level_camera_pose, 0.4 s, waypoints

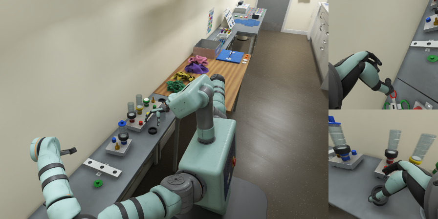R -63 888 1173, -28 77 -57, -90 0 44, 74, tips 13 -4 105, 18 83 106, 3 82 105. L -415 688 612, 0 100 0, 64 0 -76, 29, tips 13 -11 91, 13 -68 92, 5 -36 62. Base. Camera 1764, 1 56 83, 100 -2 0
R484722543472577443410500544074t500500500i500500500m500500500 L396672403500600500564500424029t500500500i500500500m500500500 B500500500

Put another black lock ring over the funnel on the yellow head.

R485733543472576442410500544074 Li500499500
